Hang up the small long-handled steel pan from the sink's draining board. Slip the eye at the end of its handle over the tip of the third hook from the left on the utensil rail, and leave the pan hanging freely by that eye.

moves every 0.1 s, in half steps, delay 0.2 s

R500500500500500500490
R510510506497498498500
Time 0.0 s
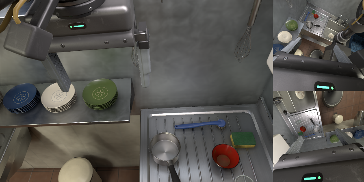C549 R483558307500600500400500503110e425538275 L379554313568573505515493401110e283546296

R523524515490494492480
R543544531484488487500
R559558546480482482490
R570566555479480479500
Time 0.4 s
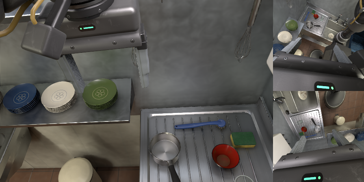C549 R486562308504600496400504500090e425538277 L379554313568573505515493401110e283546296

R574570557481478480490
R570572555486478481500
R566572555489476483490
R563572556493476484500
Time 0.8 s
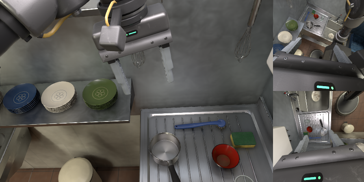C549 R500576320518597483403515484070e431541287 L379554314568573505515493401110e283546296

R559576558496476486490
R554578560497476489500e542508512
R551582560498476492500e533512518
R545586559498478495500e529518525
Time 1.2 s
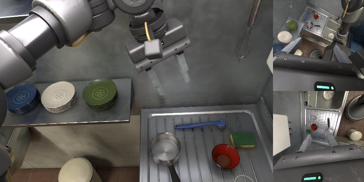C549 R513592332531593482409524467050e440544292 L379554313568573505515493401110e283546296

R538588555500478496500e528522532
R534592553501478498500e525526537
R530596553500480500500e521532544
R525598550499480502500e519538552
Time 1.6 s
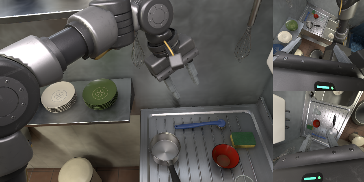C549 R522610344537592485416526452050e447548298 L379554313568573505515493401110e283546296

R518600549498480503500e515544554
R513602546500482504500e514550558
R511602543498484503500e512558561
R507604541497484505500e511566563
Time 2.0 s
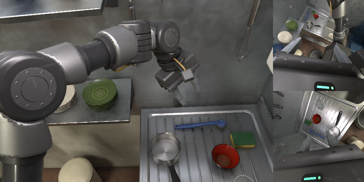C549 R527631354537592489423523440050e451556309 L379554313568573505515493401110e283546296

R504604539495484504500e513568560
R501604535494484506500e512572557
R499606534493484505500e515574552
R497608530493486505500e512578548
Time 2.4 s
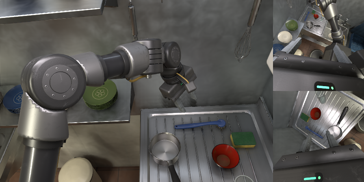C549 R528653362535593490430519431050e454569322 L379554313568573505515493401110e283546296

R495606529494486503500e510580544
R493606526492484502500e506586542
R491606525492484502500e506588538
R489608524492484502500e508588532
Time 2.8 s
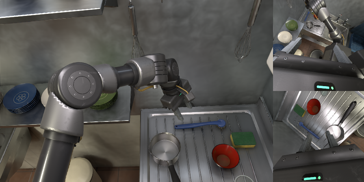C549 R528675369533593488438512423050e456586333 L379554313568573505515493401110e283546296

R488610521492484502500e507596529
R485608519492484502500
R483606518492482502500
R482598515495484502500e500590512
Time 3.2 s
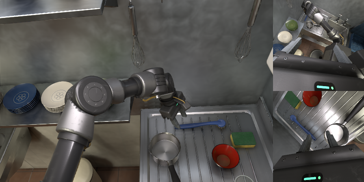C549 R526698374533593485447505416050e458605340 L379554313568573505515493401110e283546296

R485588510496488500500e499582506
R488570505497492501500
R493550505497494501500
R496528503
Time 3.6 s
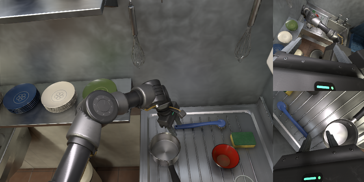C549 R522719377534593484456501410050e458624343 L379554313568573505515493401110e283546296

R498512499500498500500
hold
hold
hold
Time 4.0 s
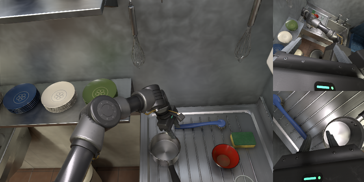C549 R522724377534593484458500409050e459630342 L379554313568573505515493401110e283546296

hold
R481508496500496500500
R466522495502494501490e459514507
R470546497
R488564498
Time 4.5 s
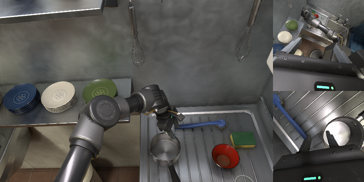C549 R520724377534593484459500409050e457630343 L379554313568573505515493401110e283546296

R498560499
R503542499
R503520499
hold
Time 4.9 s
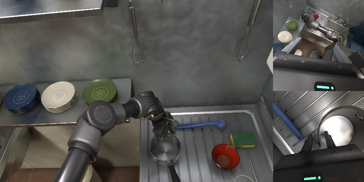C549 R516735376534593485460500408040e456638343 L378554313568573505515493401110e283546296

hold
R497498501500500500460
hold
hold
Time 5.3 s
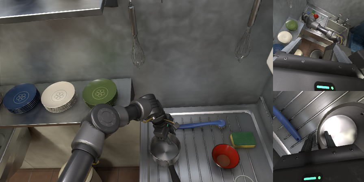C549 R517738376534593485460500408040e456640342 L379554313568573505515493401110e283546296

hold
hold
hold
R499498502
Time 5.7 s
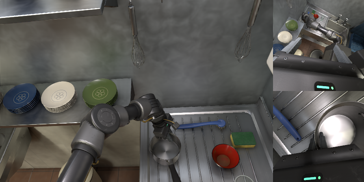C549 R517738376534593485460500408009e457640342 L379554313568573505515493401110e283546296

R499482502
R499460502
R500432500501500498500
R498414499
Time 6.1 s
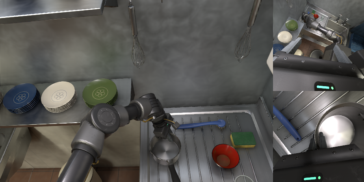C549 R517737376534593485460500408008e456639343 L379554313568573505515493401110e283546296

R497408498
R499420497
R499454497
R501482498
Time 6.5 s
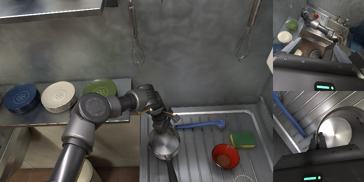C549 R517721377535593487461502408008e451627344 L379554313568573505515493401110e283546296

hold
hold
R498482499496492500500
R497466496493482501500
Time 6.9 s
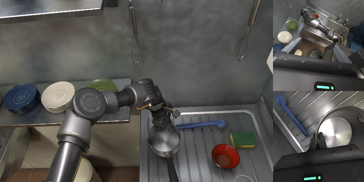C549 R517716376534593486460501408008e450623344 L379554313568573505515493401110e283546296

R498450495493472501500
R500442491491464500500
R500436491491462500500
R502436492489462499500
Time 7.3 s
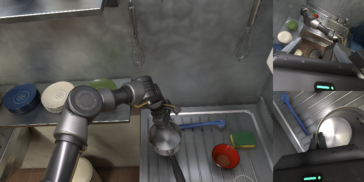C549 R517710376536593488472499404008e447620344 L379554313568573505515493401110e283546296

R502438492490462497500
R500438491492460498500
R499440490492462498500
R501440489491462495500
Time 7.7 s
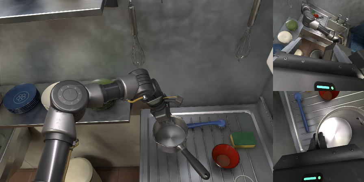C549 R518697375540592494500494400008e440613344 L379554313568573505515493401110e283546296

R501442489491462495500
R501442489491460495500
R501442489494460494500
R501444487494462494500
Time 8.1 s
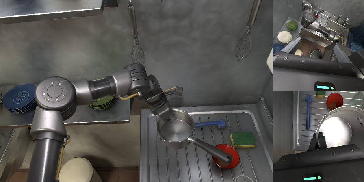C549 R518685373542591502528489405008e434608343 L379554313568573505515493401110e283546296

R501444487493462492500
R500444488493462492500
R500446488495462493500
R501446487495462493500
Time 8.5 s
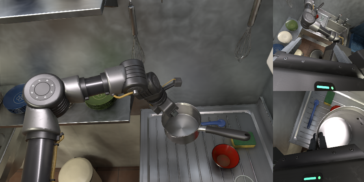C549 R518674371544589512554485417008e430603342 L379554313568573505515493401110e283546296

R502448488495462493500
R501450489498462492500
R501450487498460492500
R498450487498460492500
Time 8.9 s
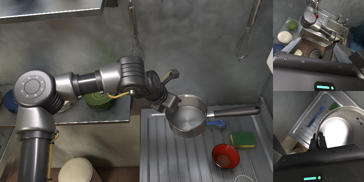C549 R518663369543588522574480436008e429598340 L379554313568573505515493401110e283546296

R500450488498462492500
R500452488498462492500
R500452488500460491500
R498452487500460491500e525444471
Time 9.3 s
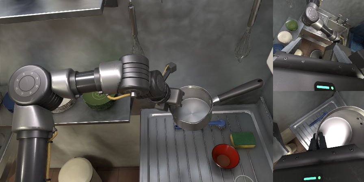C549 R518654366539586533588476460008e431591338 L379554313568573505515493401110e283546296

R498454487500462491500e528434463
R498454487502462492500e531432457
R498454487505462491500e534430451
R497456489505462491500e538430444
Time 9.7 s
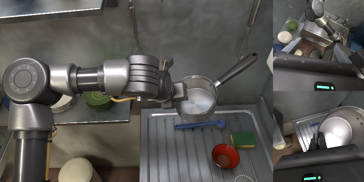C549 R518644364531584544595472486008e436580332 L379554313568573505515493401110e283546296

R495458488502462492500e539440446
R494458490502460492500e543446444
R496458491505460491500e546452443
R496458491507462492500e547456439
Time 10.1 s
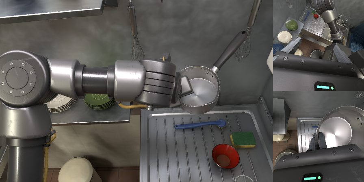C549 R518636362521582553594468513008e444566321 L379554313568573505515493401110e283546296

R496458491506462494500e550460439
R494460490506462494500e553466438
R494462490508462493500e553476447
R493462492507462495500e553482447
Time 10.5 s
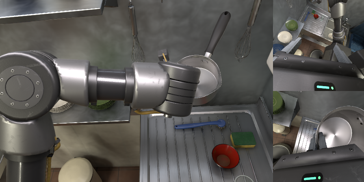C549 R517628360507580560585464538008e454556308 L379554313568573505515493401110e283546296

R495468493506466497500e551486450
R496474495506472497500e543492460
R497480496506480497500e530494471
R497484498506488497500e522496478
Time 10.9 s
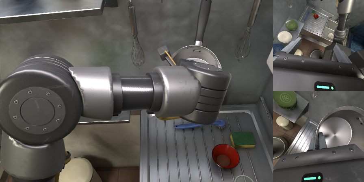C549 R516621359492578563571460558008e465552297 L379554313568573505515493401110e283546296

R497490498505494498500e512496486
hold
hold
R498498499504500497500
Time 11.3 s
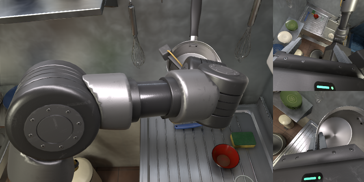C549 R516618358486576564564458565008e469551292 L379554313568573505515493401110e283546296

hold
hold
hold
hold
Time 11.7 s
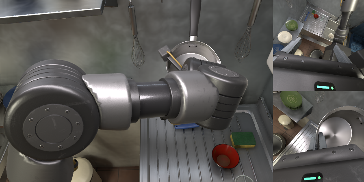C549 R516619358486575564563457564008e469551292 L379554313568573505515493401110e283546296

R498494499
hold
R497494501
hold
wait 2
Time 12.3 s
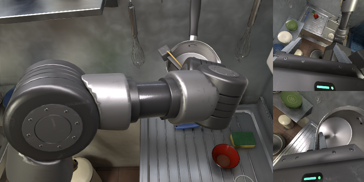C549 R515618358486575564563457564008e469551292 L379554313568573505515493401110e283546296

R502476501496500500500
R501456503490500501500
R502456505487498502500
R501470507489498503500
R502486505492500502500
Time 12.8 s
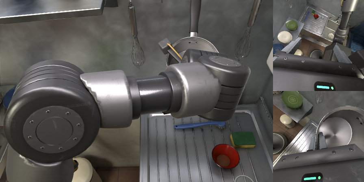C549 R516614359485578561564461566008e470551291 L379554313568573505515493401110e283546296

R503498504496500500500
R501502503
hold
R497496498
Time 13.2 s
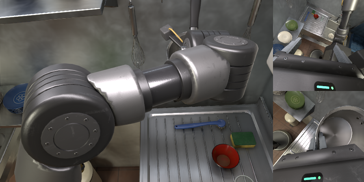C549 R516611360483582554564468569008e473552291 L379554313568573505515493401110e283546296

hold
hold
R499500497501500498500
R499504497
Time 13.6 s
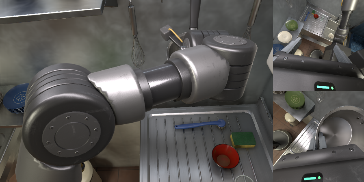C549 R516611360483582554564468570008e473552291 L379554313568573505515493401110e283546296

R497508498
R497510498
R498512499498498499500
R500512500
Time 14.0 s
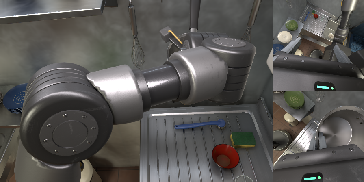C549 R516612360483582555564467569008e472552292 L379554313568573505515493401110e283546296

R500512500
R501512503
R504520509508500498500
R506532517516498495500
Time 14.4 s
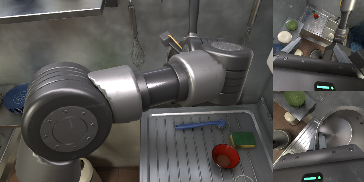C549 R516616360483583554564468570008e472553293 L379554313568573505515493401110e283546296

R509548528524496495500
R514556537529496493500
R515558543531496494500
R514554545531496494500e536534518
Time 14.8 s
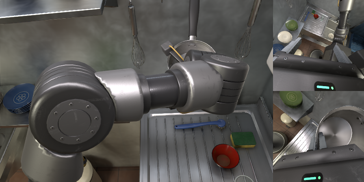C549 R517623363484577561562460567008e473556297 L379554313568573505515493401110e283546296

R515550547531496494500
R513546551533496493500
R511542554532496495500
R511540559532496495500
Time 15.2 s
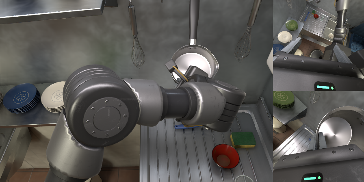C549 R521635373484563576558444559008e481563302 L379554313568573505515493401110e283546296

R511540570535496494500
R511540579540496495500
R510534585541498496500e552594522
R510528585540500495500e538600530
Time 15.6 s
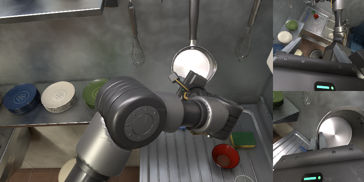C549 R523644386483544588555430545008e491577306 L379554313568573505515493401110e283546296

R509520578535500494500e513598542
R504514571532500495500e500596546
R501510560525500496500e496582537
R500508550520500497500e495572529
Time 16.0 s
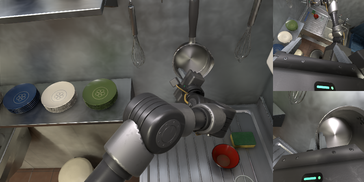C549 R526651404483519597552418525008e499598313 L379554313568573505515493401110e283546296

R501506539515500497500e492558523
R501506530513500498500e492548518
R499506518e496528511
Re496510507
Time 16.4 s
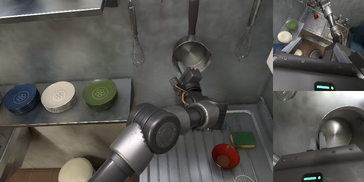C549 R527652415484503599551414510008e498613319 L379554313568573505515493401110e283546296

R497506501499498497500
hold
R500506500
hold
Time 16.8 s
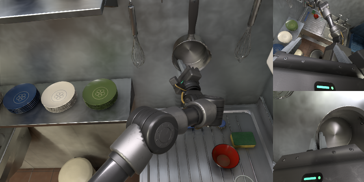C549 R527652417484499599550414507008e497617321 L379554313568573505515493401110e283546296

R500506500497500501532
hold
hold
hold
